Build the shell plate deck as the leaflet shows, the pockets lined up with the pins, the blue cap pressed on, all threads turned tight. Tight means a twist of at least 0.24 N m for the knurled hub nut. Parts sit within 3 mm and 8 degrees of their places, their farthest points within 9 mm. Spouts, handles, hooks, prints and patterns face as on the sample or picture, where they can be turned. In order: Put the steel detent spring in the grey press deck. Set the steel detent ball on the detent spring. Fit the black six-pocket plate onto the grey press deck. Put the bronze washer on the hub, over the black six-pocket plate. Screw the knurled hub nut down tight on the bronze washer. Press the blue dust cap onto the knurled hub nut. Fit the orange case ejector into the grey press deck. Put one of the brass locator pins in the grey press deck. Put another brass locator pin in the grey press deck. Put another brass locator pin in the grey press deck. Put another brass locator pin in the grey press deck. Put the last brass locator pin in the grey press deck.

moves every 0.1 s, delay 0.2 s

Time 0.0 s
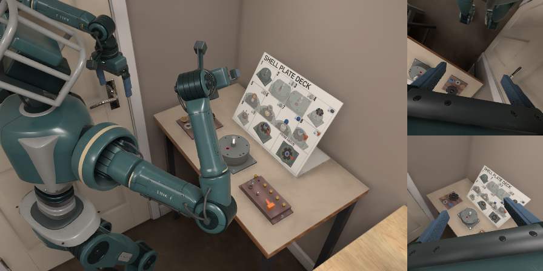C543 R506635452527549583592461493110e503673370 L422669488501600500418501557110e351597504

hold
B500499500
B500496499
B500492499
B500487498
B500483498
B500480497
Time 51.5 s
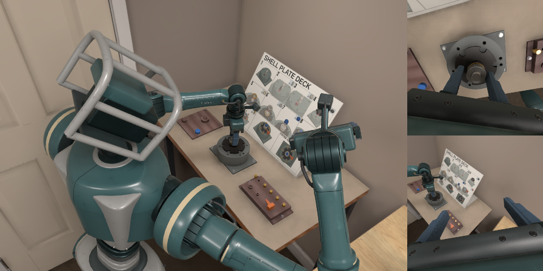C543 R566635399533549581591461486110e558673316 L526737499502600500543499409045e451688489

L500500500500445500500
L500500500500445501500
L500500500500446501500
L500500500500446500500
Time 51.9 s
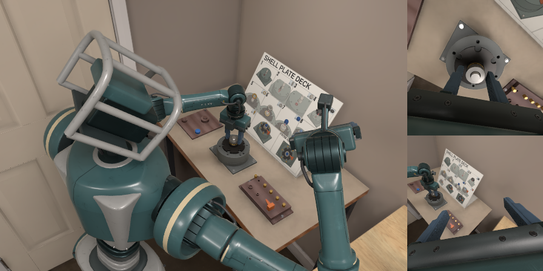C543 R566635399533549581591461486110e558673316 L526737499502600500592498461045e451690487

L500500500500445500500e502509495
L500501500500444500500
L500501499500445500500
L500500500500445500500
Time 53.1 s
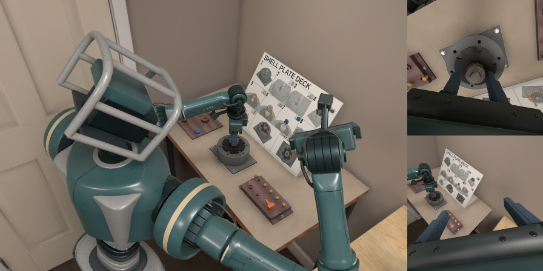C543 R566635399533549581591461486110e558672316 L526737499502600500502500600045e453696483

L500500500500500500460
L500500500500501500464
L500500500500504500500
L500500500500518500500
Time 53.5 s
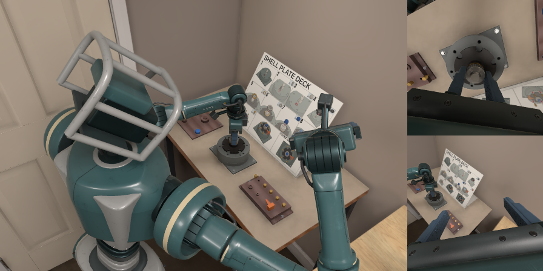C543 R566635399533549581591461486110e558672316 L526737499502600500502500600035e453696483

L500500500500535500500
L500500500500546500500
L500500500500552500500
L500500501500554500500e499496502
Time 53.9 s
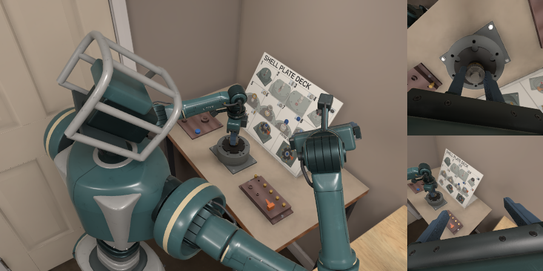C543 R566635399533549581591461486110e558672316 L526737499502600500547499588035e453694485

L500500501500555500500
L500500501500555500500
L500500501500555500500
L500500501500555500500
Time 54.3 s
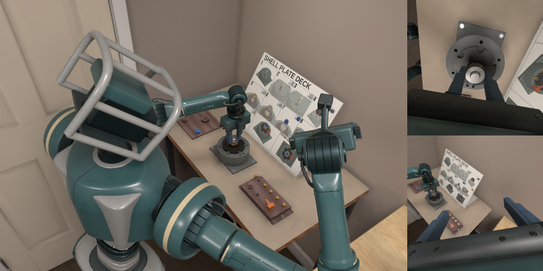C543 R566635398533549581591461486110e558673316 L526737499502600500594498535035e452692486

L500500501500555500500
L500500501500555500500
L500500501500555500500
L500500501500555500500
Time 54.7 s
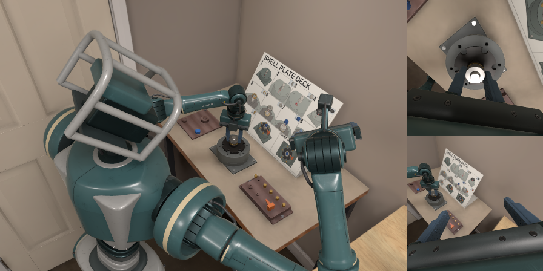C543 R566635399533549581591461486110e558673316 L526737499502600500584499445035e451689488

L500500501500555499500
L500500501500555499500
L500500501500555500500e500498501
L500500501500555500500
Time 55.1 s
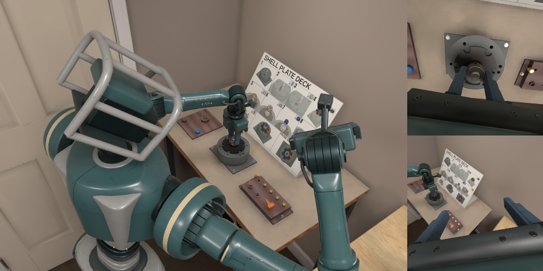C543 R566635399533549581591461486110e558673316 L526737499502600500516500401035e451687489

L500500502500555500500
L500500502500555500500
L500500502500555500500
L500500502500555500500
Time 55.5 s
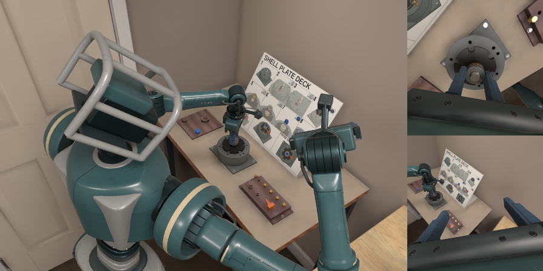C543 R566635398533549581591461486110e558673316 L526737499502600500446501416034e451686490

L500500502501555500500
L500500502501555500500
L500500502500555500500
L500500502500555500500
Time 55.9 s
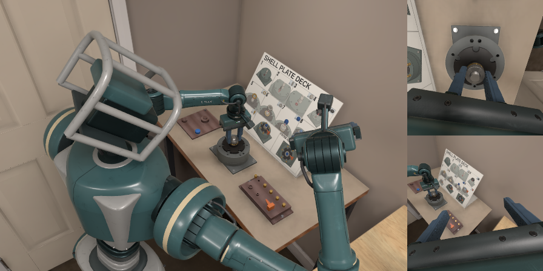C543 R566635398533549581591461486110e558673316 L526737499502600500400502494034e451683490

L500500503501554500500
L500500503501555500500
L500499503501554500500
L500499503501550500500e499500500
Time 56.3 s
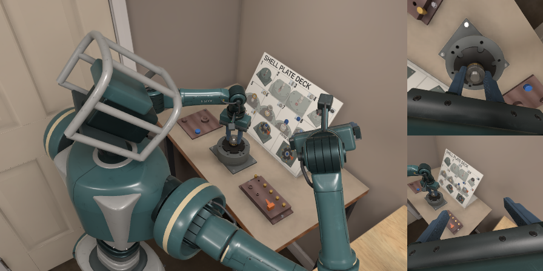C543 R566635398533549581591461486110e558673316 L526738499502600500422501562034e451682491

L500499502500542499500
L500499502500525499500
hold
L500499502501501500500
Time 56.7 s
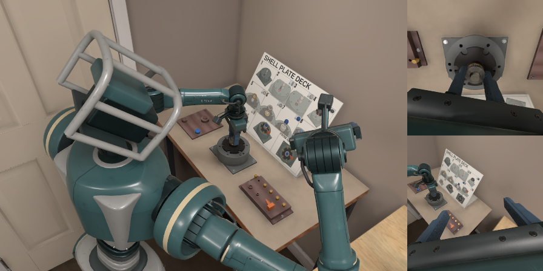C543 R566635398533549581591461486110e558673317 L526738499502600500478500598034e451682491

hold
L500499502500500500511
hold
hold
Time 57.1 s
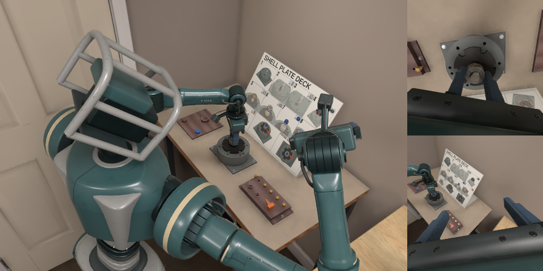C543 R566635399533549581591461486110e558673317 L526738499502600500482500598037e451682491

hold
L501500500500496500500
L501500500500480500500
L500500500500463500500
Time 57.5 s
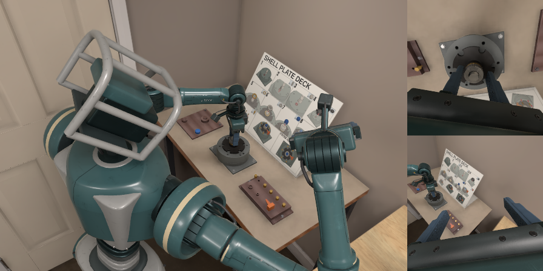C543 R566635399533549581591461486110e558673317 L526737499502600500480500598045e451681491

L499501499500453500500
L500501500500448500500
L500500500500445500500
L500500500500445500500
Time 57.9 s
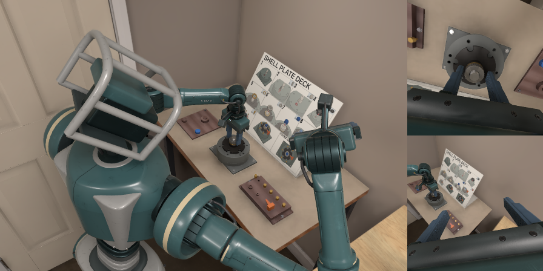C543 R566635399533549581591461486110e558673317 L526737499502600500424501565045e451682490

L500500500500445500500
L500500500500445500500e501507498
L500500499500445500500
L500500499500445500500
